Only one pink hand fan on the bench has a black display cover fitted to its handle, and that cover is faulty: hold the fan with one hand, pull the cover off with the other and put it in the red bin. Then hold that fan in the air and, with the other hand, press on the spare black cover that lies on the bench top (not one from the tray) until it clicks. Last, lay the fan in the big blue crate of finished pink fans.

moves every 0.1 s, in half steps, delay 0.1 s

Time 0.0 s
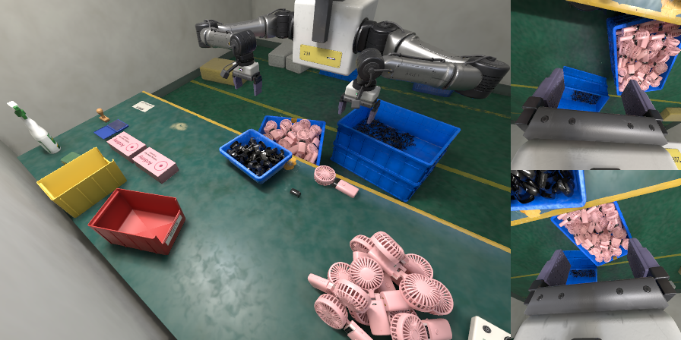C547 R484622478500600500421500562094e439587545 L581627429500600500421500562094e661594422

hold
R500496500 L500496500
R500488500e500488500 L500488500e500488500
R500476500e500476500 L500476500e500474500
R500466500e500464500 L500466500e500464500
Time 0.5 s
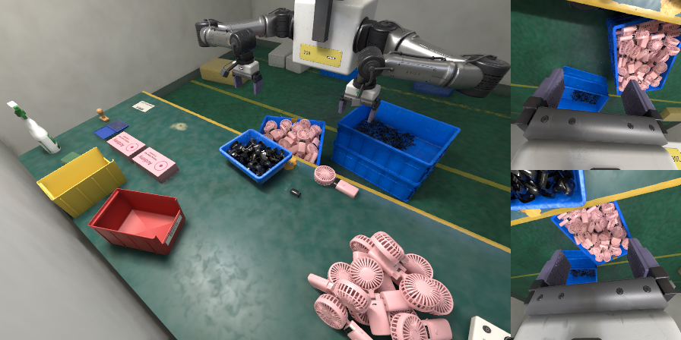C547 R484620478500600500421500562094e439586545 L581625429500600500421500562094e661593422

R500456500e500458500 L500456500e500460500
R500446500e501452498 L500446500e498454499
R500448500e501452498 L500448500e498454499
R501454498e500454500 L500456500e500456500
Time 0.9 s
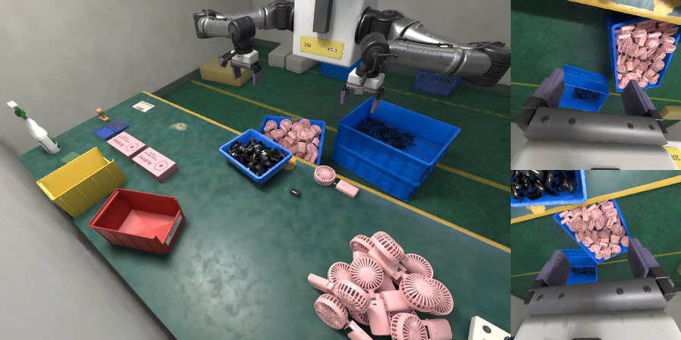C547 R484610478500600500421500562094e439577545 L581615429500600500421500562094e661584422

R500460500e500460500 L500460500e500458500
R500462500e500462500 L500462500e500460500
R500462500e500462500 L500460500e500462500
R500462500e500462500 L500462500e500462500
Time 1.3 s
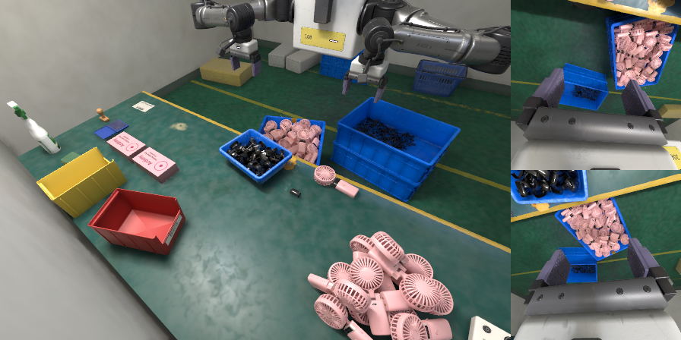C547 R484601478500600500421500562094e439567545 L581606429500600500421500562094e661575422

R500462500e500462500 L500462500e500462500
R500464500e500464500 L500464500e500464500
R500466500e500466500 L500466500e500466500
R500468500e500466500 L500468500e500466500
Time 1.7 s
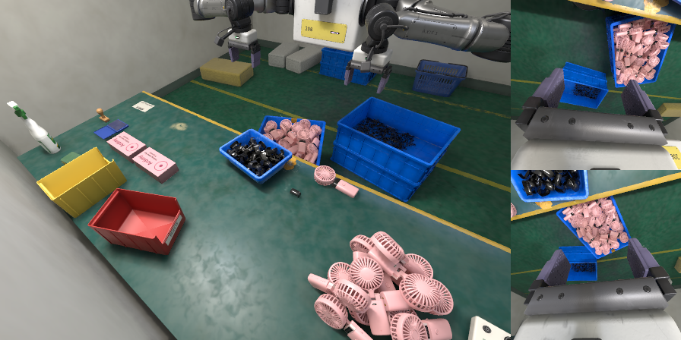C547 R484593478500600500421500562094e439559545 L581598429500600500421500562094e661567422

R500466500e500464500 L500464500e500464500
R500464500e500464500 L500464500e500464500
R500464500e500464500 L500466500e500464500
R500464500e500464500 L500464500e500464500
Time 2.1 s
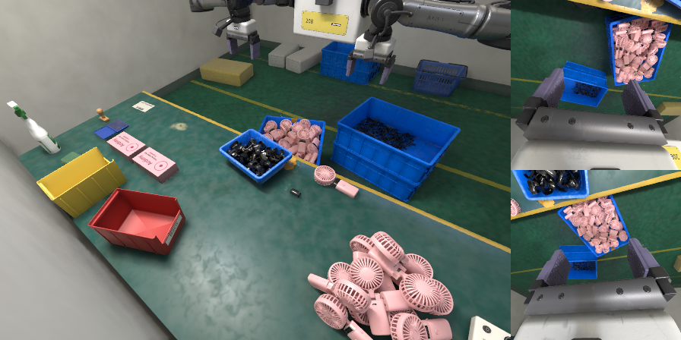C547 R484585478500600500421500562094e439552545 L581591429500600500421500562094e661559422

R500466500e500466500 L500464500e500464500
R500468500e500468500 L500468500e500466500
R500474500e500472500 L500476500e501470503
R500486500e500478500 L500486500e502478501
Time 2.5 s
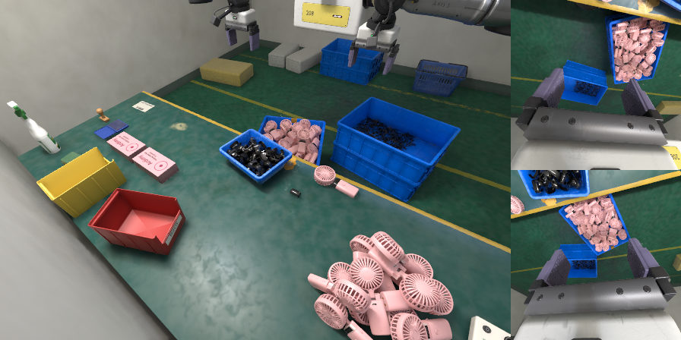C547 R484578478500600500421500562094e439544545 L581583429500600500421500562094e661551422

R500496500
hold
hold
hold
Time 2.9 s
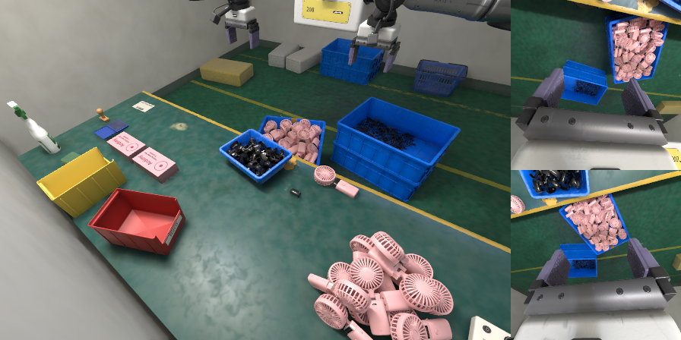C547 R484577478500600500421500562094e439542545 L581583429500600500421500562094e661549422

hold
B501500502
B504500508
B508500518
B512500528
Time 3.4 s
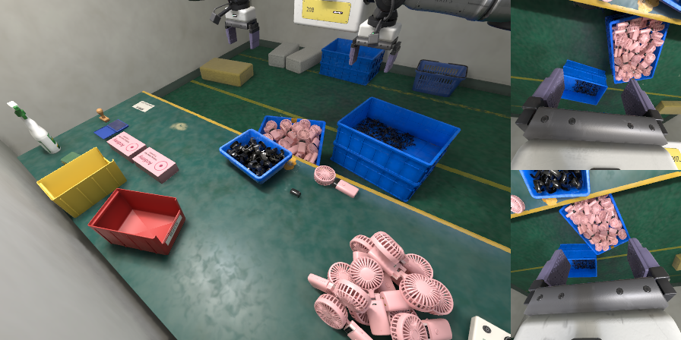C547 R484577477500600500421500561094e439541543 L582583429500600500421500561094e662549422

B516500537
B521500545
B525499553
L499498497 B528497560
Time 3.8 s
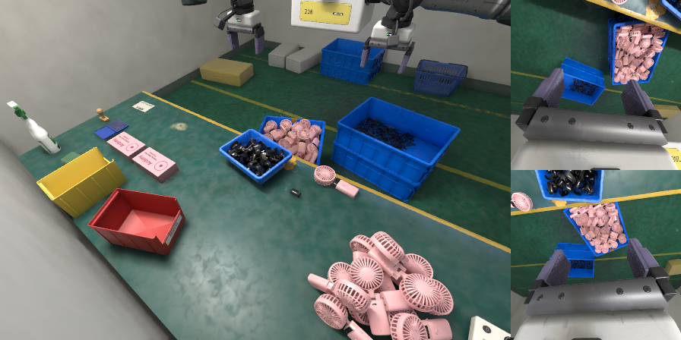C547 R488577462500600500415500552094e436541523 L590583424500600500415500552094e671549426

B531496566
B534494571
B537491576
B538489579
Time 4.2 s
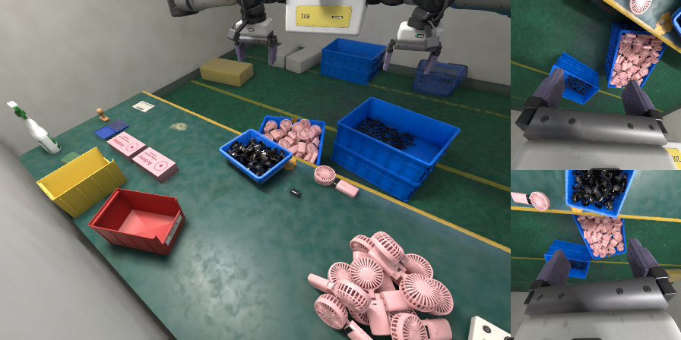C547 R498577436500600500406500535094e435541486 L605582419500600500406500535094e684549436

B538486581
B538484582
B537482582
B535480580
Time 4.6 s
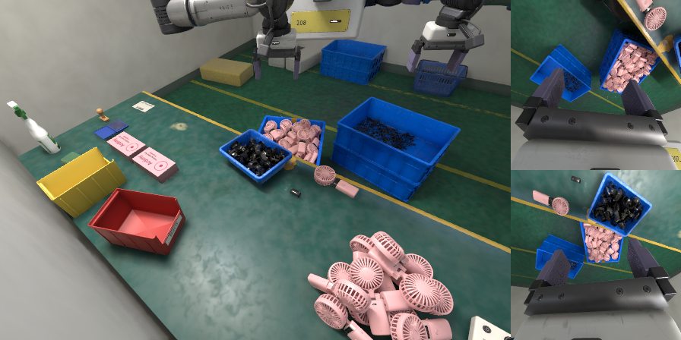C547 R513577408500600500401500511094e439541442 L621582417500600500401500511094e694549453

B532478577
B529478574
B525479569
B522479564
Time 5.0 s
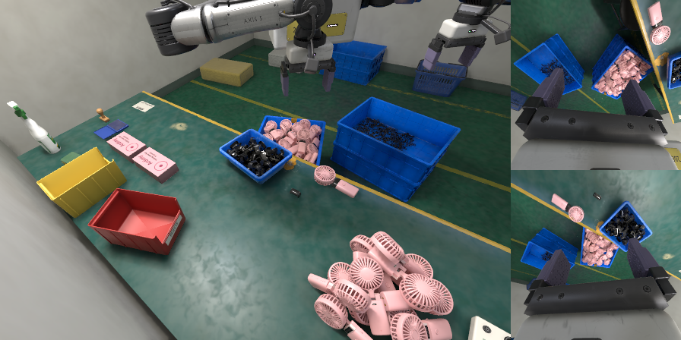C547 R530577387500600500401500488094e451541403 L633582422500600500401500488094e695549474

B519480558
B515482550
B511485542
B509488533
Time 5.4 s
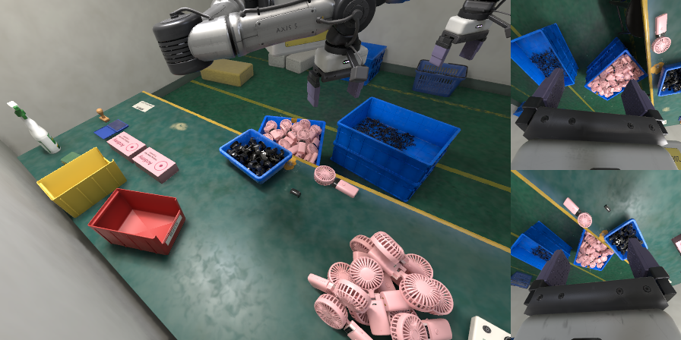C547 R544577376500600500404500470094e463541378 L639582428500600500404500471094e691549491

B506491524
B503495515
hold
hold
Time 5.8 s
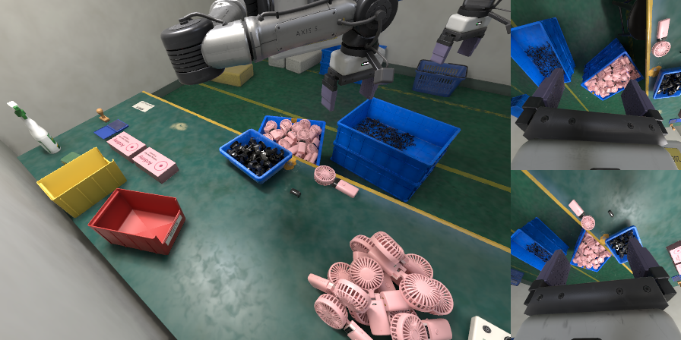C547 R550577373500600500407500463094e469541369 L641582433500600500407500463094e688549499

hold
hold
R503516506500498500500 L491490492498500508460
R507536516498496499500 L480482482495502516460
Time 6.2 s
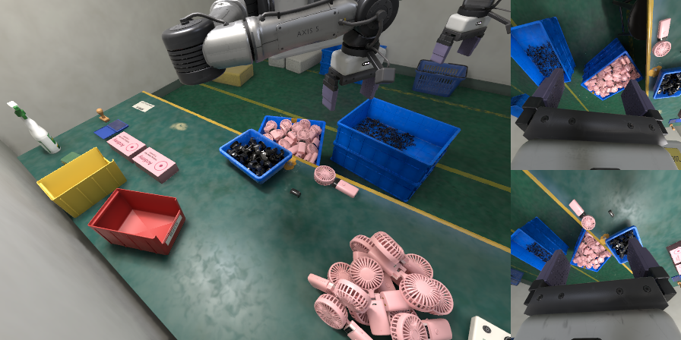C547 R550577374500600500407500463094e469541369 L641582433500600500407500463094e688549499

R514562529498490496500 L464492463490504529460
R517582535498486496500 L448508447487504543460
R518598541498482496500 L439520442483504553462
R520602542496480495500 L442524444481504556500
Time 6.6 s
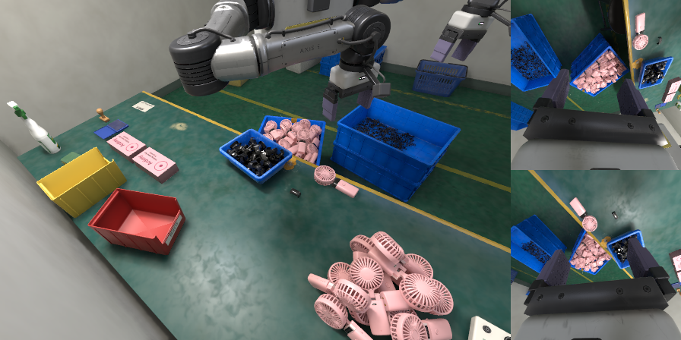C547 R553589379502600498410501457094e471548368 L634581426479598494409478466075e688550496

R520604542494476494500e520554502 L444526445480504555500
R518604541494476494500 L446526446480504555500
R517606538494476494500 L444528445479504553500
R517606538493476496500 L448530447481502549500
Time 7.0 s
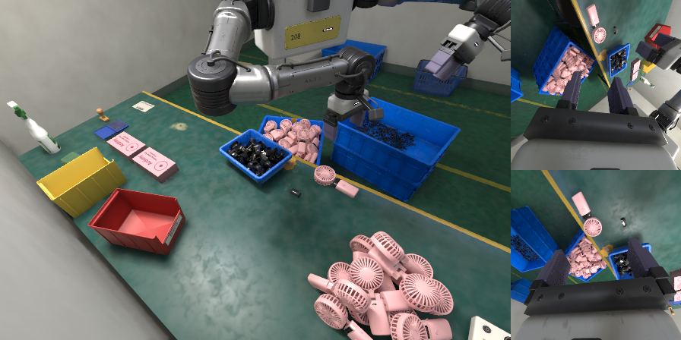C547 R557612388506600495418502443094e476561369 L622586414442580483424440474046e687559493

R517606538493478496500 L458526457485502538500
R517608535494478494500e524560514 L471520470490502525500e489528482
R516608532494480494500e522558517 L486510485
R514606529493482496500e523560520
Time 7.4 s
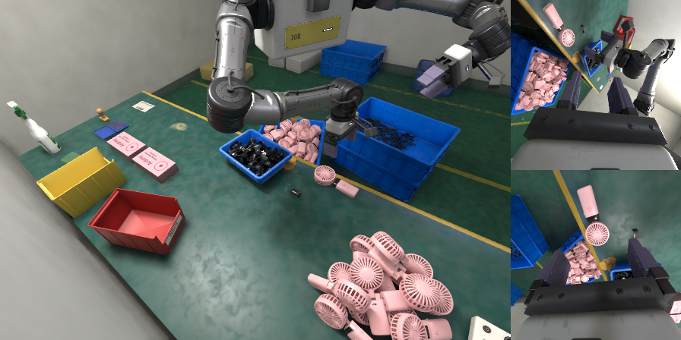C547 R561635396510599492429501429094e481575371 L612592404422559478444419483046e684568488

R511604525495488497500e521560524
R508598518498494499500e518556524
R505576512e512540519
R501550505
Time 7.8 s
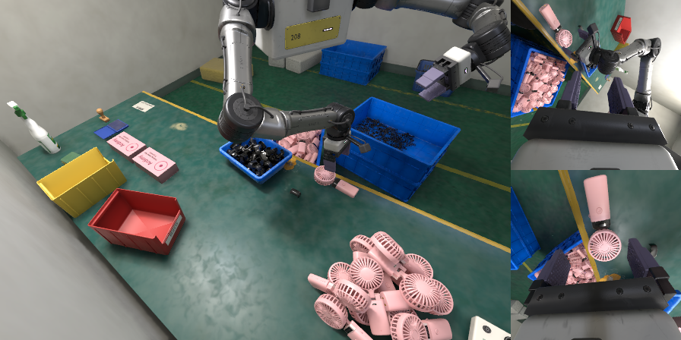C547 R564658401513599490437500423094e486587376 L612592404422558477445418483046e684568488

R500524500498500499500
hold
hold
hold
